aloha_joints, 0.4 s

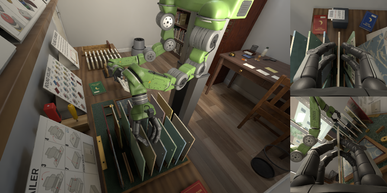R joints 12 -16 63 37 136 -130 91, 466 -27 172, -3 100 1, 64 2 -77, 0, tips 18 -7 146, 18 7 147, -18 7 147, -18 -7 146. L joints 17 -1 74 48 95 131 -80, 512 485 233, 0 61 -79, 100 -1 0, 14, tips 18 15 147, 18 -15 147, -18 -15 146, -18 15 146. Torso joints 724. Base. Camera 655 717 695, -33 -67 -66, -91 40 5
[0.302, -0.016, 1.290, 0.837, 1.658, 2.293, -1.402, 0.11, 0.018, 0.015, 0.147, 0.018, -0.015, 0.147, -0.018, -0.015, 0.146, -0.018, 0.015, 0.146, 0.202, -0.281, 1.097, 0.650, 2.371, -2.267, 1.590, 0.00, 0.018, -0.007, 0.146, 0.018, 0.007, 0.147, -0.018, 0.007, 0.147, -0.018, -0.007, 0.146, 0.724, 0.000, 0.000, 0.000]

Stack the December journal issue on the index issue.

[0.302, -0.016, 1.291, 0.836, 1.657, 2.294, -1.403, 0.11, 0.018, 0.015, 0.147, 0.018, -0.015, 0.147, -0.018, -0.015, 0.146, -0.018, 0.015, 0.146, 0.194, -0.171, 1.039, 0.470, 2.309, -2.209, 1.923, 0.00, 0.018, 0.019, 0.131, 0.018, -0.030, 0.121, -0.018, -0.029, 0.122, -0.018, 0.026, 0.123, 0.724, 0.000, 0.000, 0.000]
